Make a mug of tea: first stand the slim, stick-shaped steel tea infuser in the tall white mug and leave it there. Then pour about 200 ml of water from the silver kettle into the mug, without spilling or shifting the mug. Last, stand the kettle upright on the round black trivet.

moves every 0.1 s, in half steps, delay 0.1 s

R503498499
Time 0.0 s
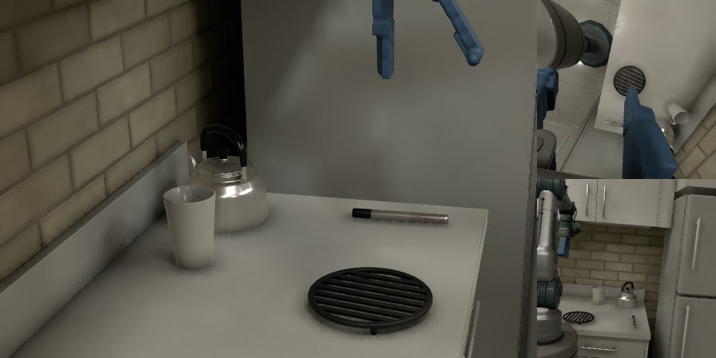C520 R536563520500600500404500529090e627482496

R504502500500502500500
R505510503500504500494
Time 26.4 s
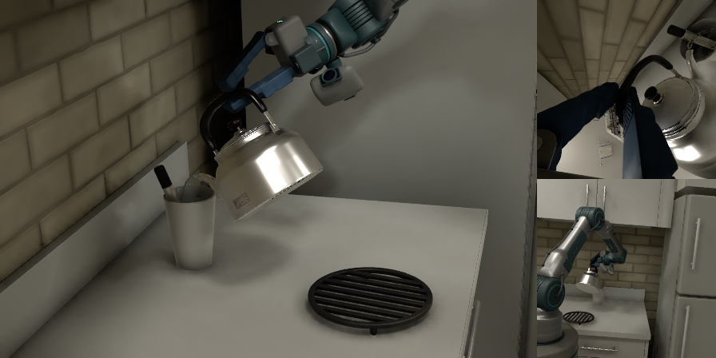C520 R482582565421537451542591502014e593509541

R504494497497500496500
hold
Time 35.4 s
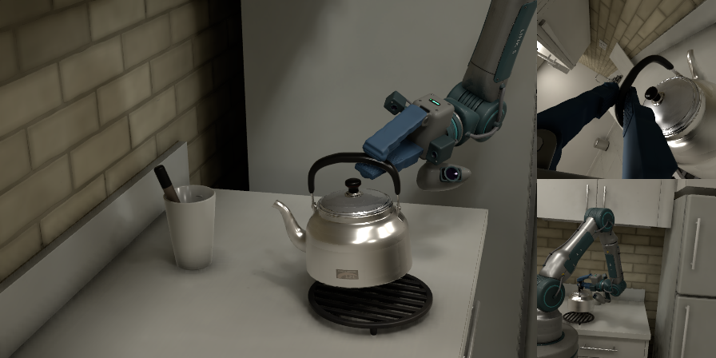C520 R531601539429509430483594530014e602510549

R529510484503490506500
R515504490
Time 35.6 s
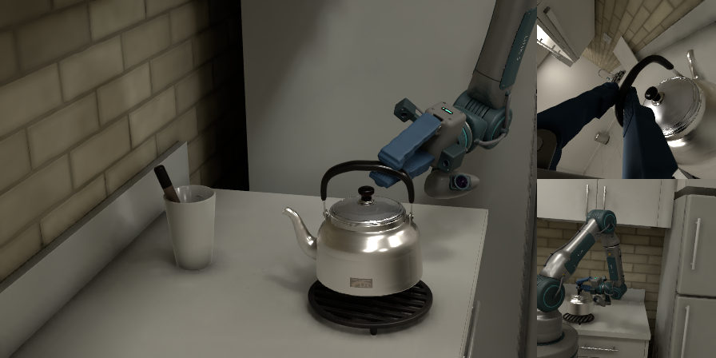C520 R535603538433508427479593530014e602511552

hold
R502496497500498500500
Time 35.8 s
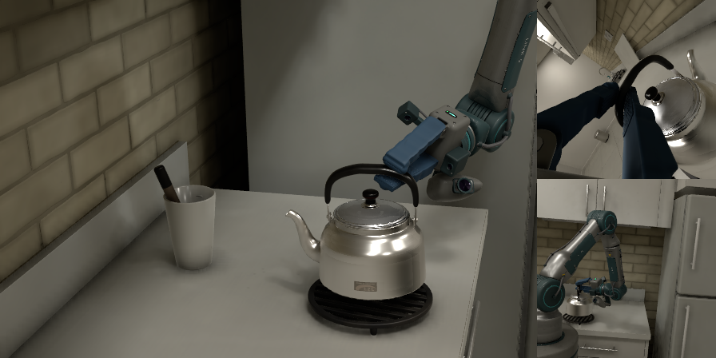C520 R536604537433508426478593530014e602512553

R501496498501498503500
hold
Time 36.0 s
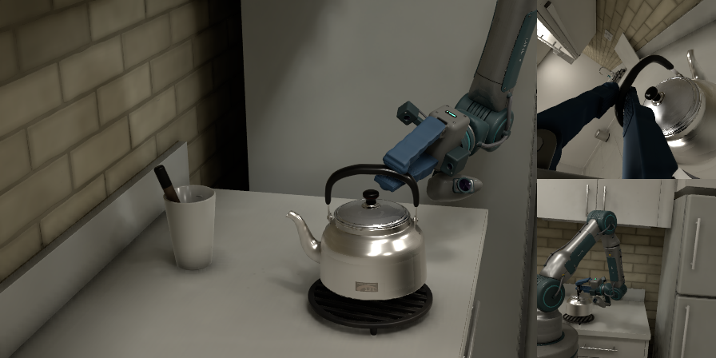C520 R536604537434508426478593530014e602512553

hold
R502494497
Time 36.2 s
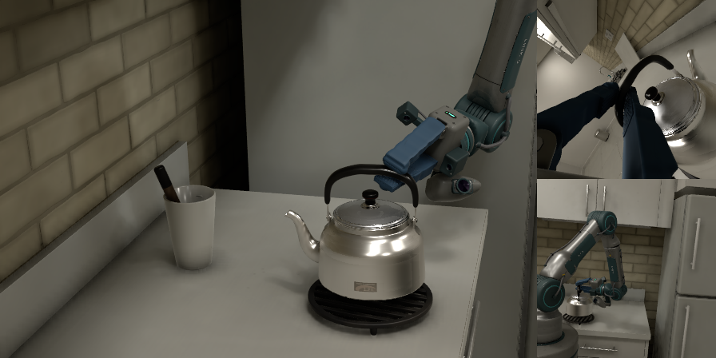C520 R536604537434508426477593530014e602513553

R502494497501502503500
R502500497
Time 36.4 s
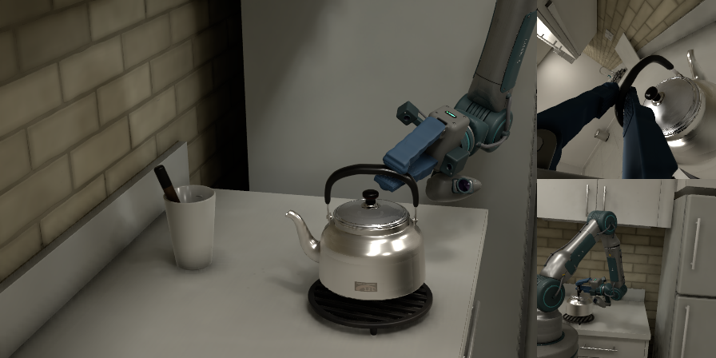C520 R536604537434508426477593530014e602512553

R504510497499500502500
R504520497498498503500
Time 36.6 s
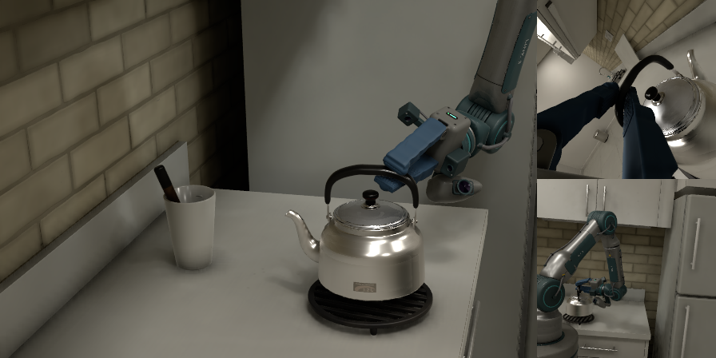C520 R536604537433507426477593530014e602513553

R503524499498498503500
R501522498499500502500
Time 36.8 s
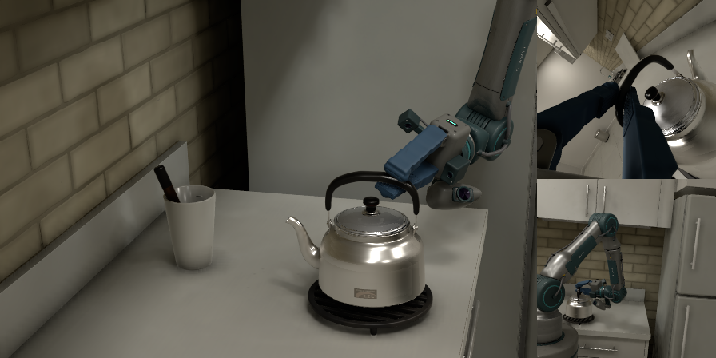C520 R536607537434506425476593529014e601515555

R502514497
R502506497500500500520
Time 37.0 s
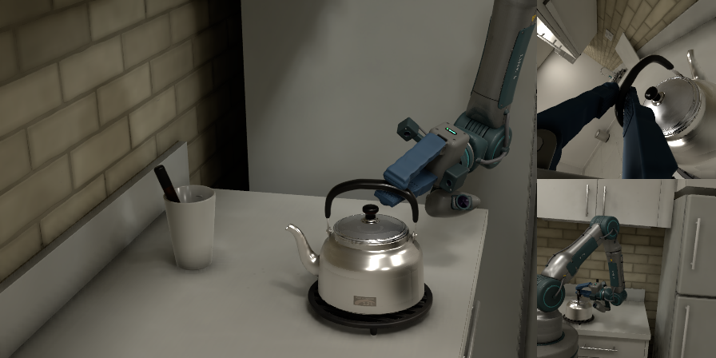C520 R536610537433506426476593528014e600518557

hold
R501498498
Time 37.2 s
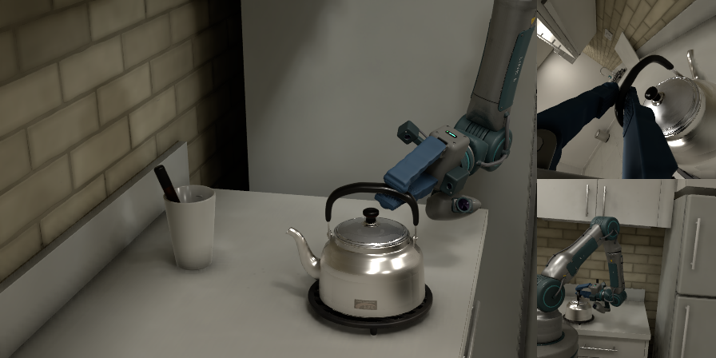C520 R536611537434506425476593528020e599518557

hold
hold
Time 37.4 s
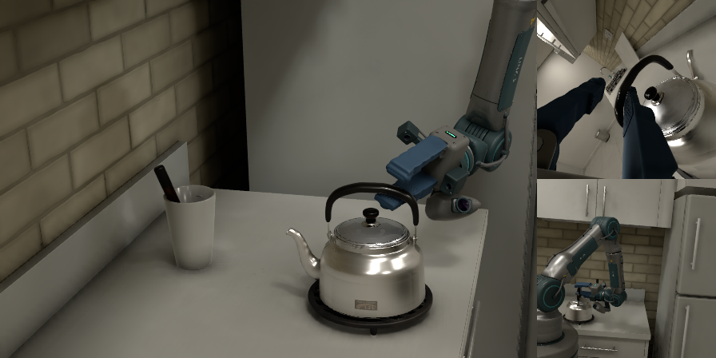C520 R536611537434506425476593528034e599519557

hold
R503500499
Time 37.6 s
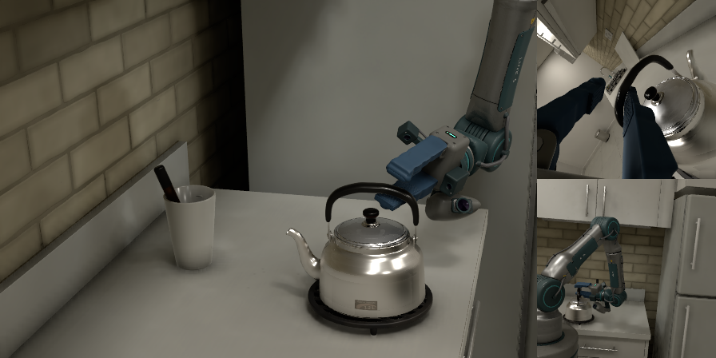C520 R536611537434506425476593528034e599519557

R504504505500500500503
R515504518
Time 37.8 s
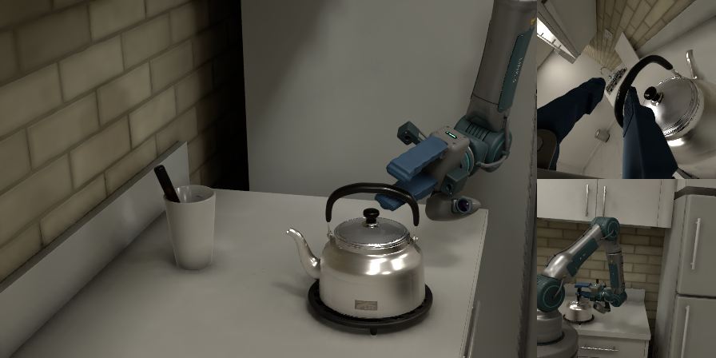C520 R537611538434505425476593528034e599519557

R526498531500500500511
R537482541
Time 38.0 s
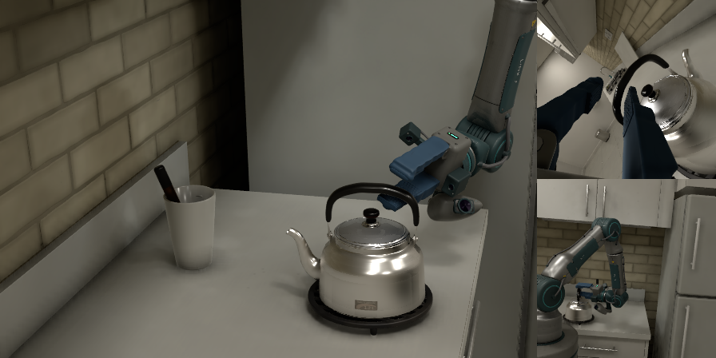C520 R538612540434505425476593528042e600520559

R542462544502500501513
R544436545
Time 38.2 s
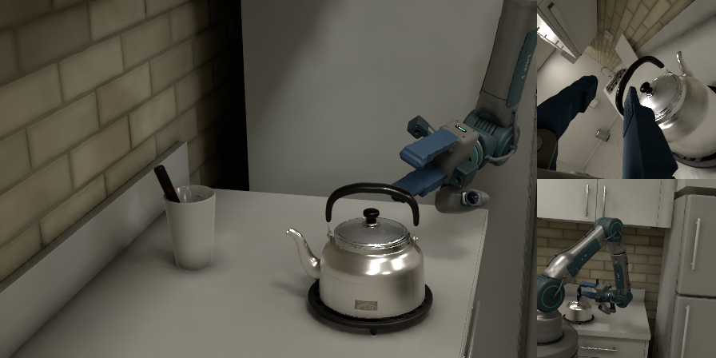C520 R542609545434505425476593528050e603519561

R541420541500500500507
R533426532
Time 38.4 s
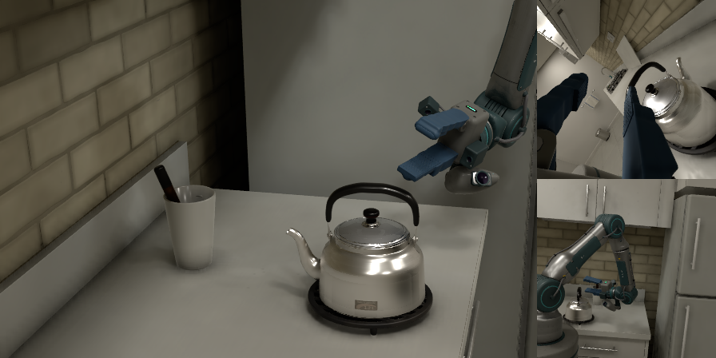C520 R547602550433506426476593529062e609515560

R524446523
R512470511
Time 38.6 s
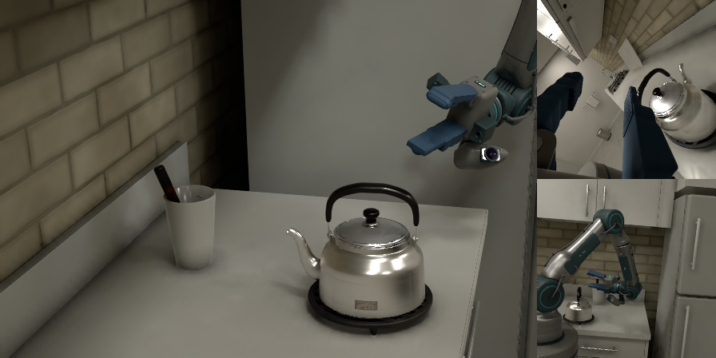C520 R550595553433506426477593529065e613511557

R505488503
hold
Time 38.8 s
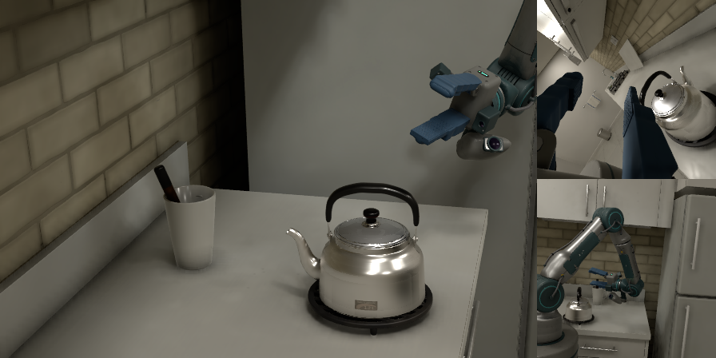C520 R551593555433506426477593529065e615509556

hold
hold
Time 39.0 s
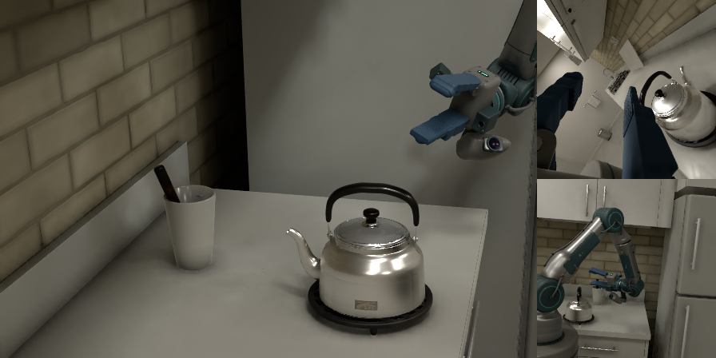C520 R551593555434506426476593528065e615509557

hold
hold
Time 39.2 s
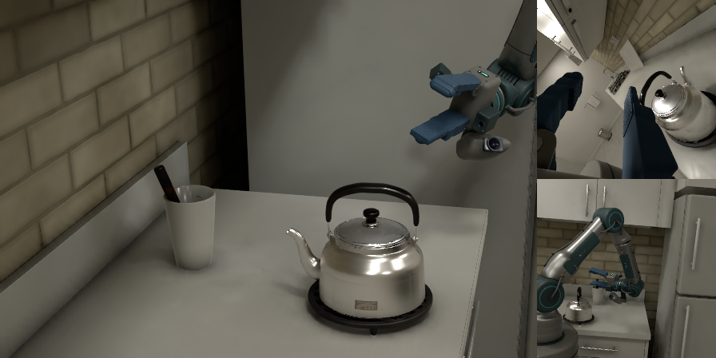C520 R551593555434506425476593528065e615509557

hold
hold
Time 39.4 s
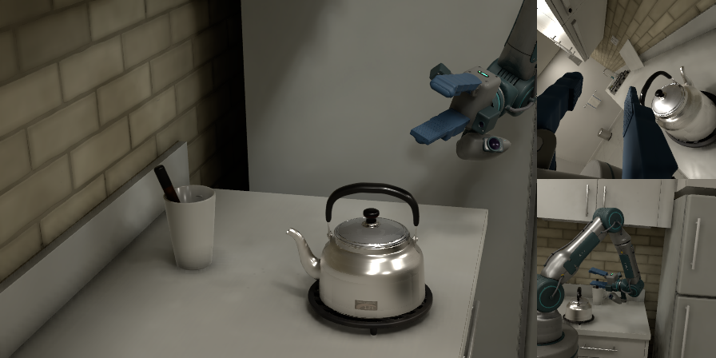C520 R551593555434506425476593528065e615509557

hold
R501498498
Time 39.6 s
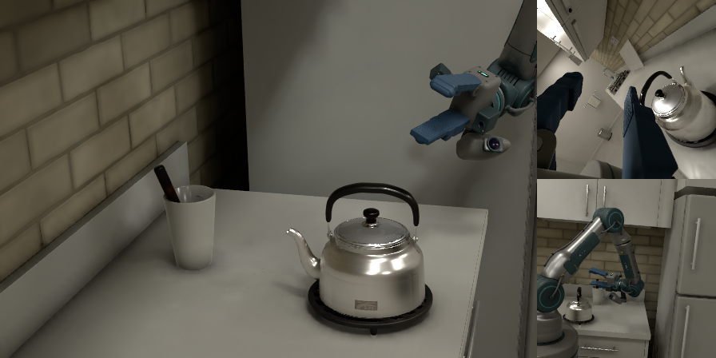C520 R551593554434506425476593528065e615509557

hold
hold
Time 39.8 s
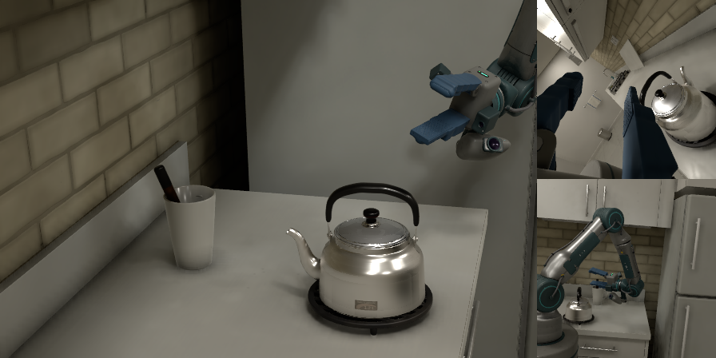C520 R551593555434506425476593528065e615509557

hold
hold
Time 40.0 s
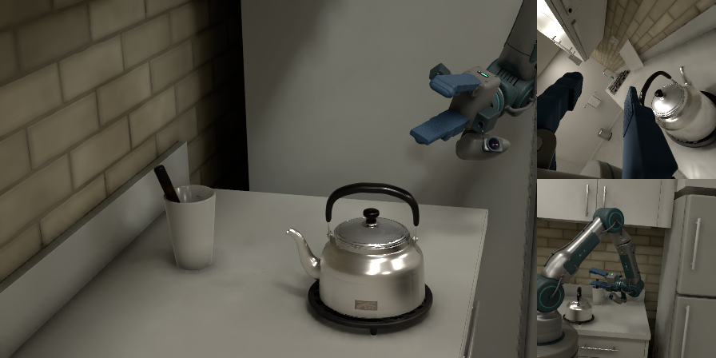C520 R551593555434506425476593528065e615509557

hold
hold
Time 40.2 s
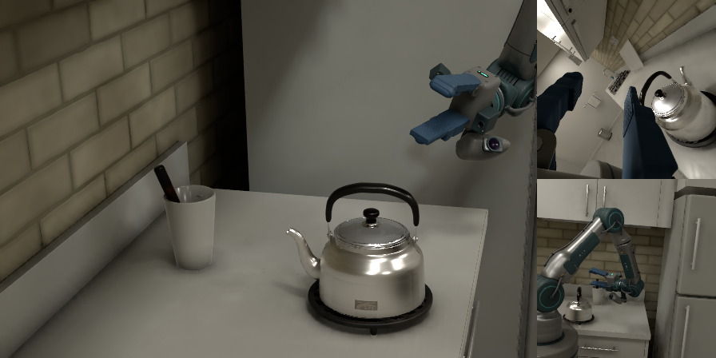C520 R551593555434506425476593528065e615509557

hold
hold
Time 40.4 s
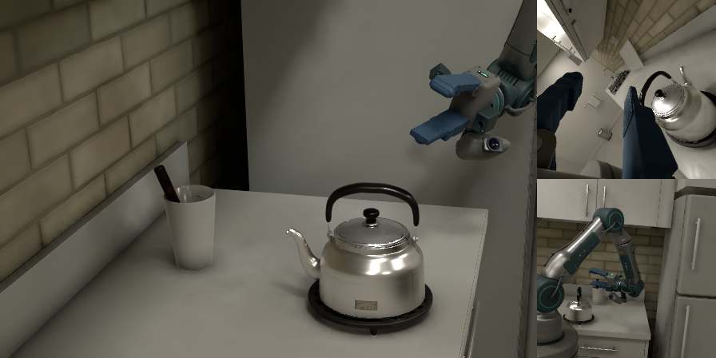C520 R551593555434506425476593528065e615509557

hold
hold
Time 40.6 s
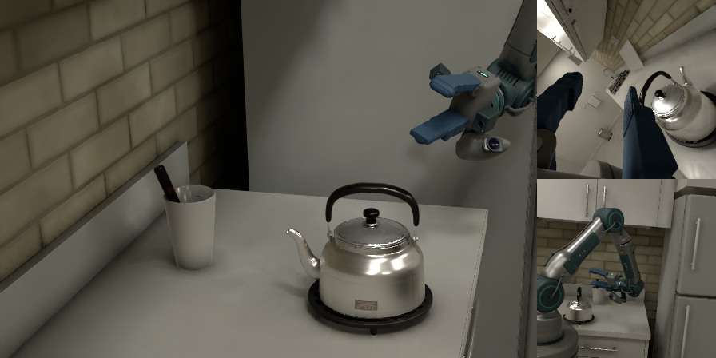C520 R551593555434506425476593528065e615509557

done
